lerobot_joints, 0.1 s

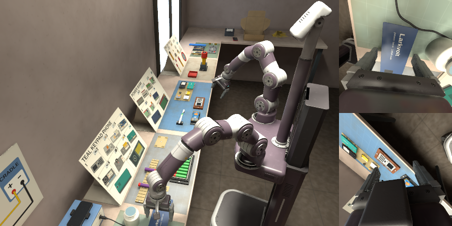R joints 29 -5 33 110 0 18 88, 401 -375 945, 35 -19 -91, -82 41 -40, 94. L joints 55 40 22 70 0 48 -129, 339 583 831, 0 -1 -100, 96 28 0, 94. Torso joints 622. Base. Camera -9 1114 1795, 39 -73 -56, -89 -46 -2
{"right_j1.pos": 28.8, "right_j2.pos": -5.2, "right_j3.pos": 33.2, "right_j4.pos": 109.9, "right_j5.pos": 0.3, "right_j6.pos": 18.2, "right_j7.pos": 87.6, "right_grip.pos": 100, "left_j1.pos": 54.9, "left_j2.pos": 40.3, "left_j3.pos": 21.7, "left_j4.pos": 70.0, "left_j5.pos": 0.4, "left_j6.pos": 48.3, "left_j7.pos": -129.2, "left_grip.pos": 100, "t1.pos": 622.4, "forward.pos": 0.0, "left.pos": 0.0, "turn_left.pos": 0.0}

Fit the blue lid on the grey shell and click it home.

{"right_j1.pos": 28.9, "right_j2.pos": -5.1, "right_j3.pos": 33.2, "right_j4.pos": 109.9, "right_j5.pos": 0.3, "right_j6.pos": 18.1, "right_j7.pos": 87.6, "right_grip.pos": 100, "left_j1.pos": 54.8, "left_j2.pos": 41.6, "left_j3.pos": 22.5, "left_j4.pos": 69.9, "left_j5.pos": 0.4, "left_j6.pos": 46.4, "left_j7.pos": -129.1, "left_grip.pos": 100, "t1.pos": 622.5, "forward.pos": 0.1, "left.pos": 0.1, "turn_left.pos": 0.0}
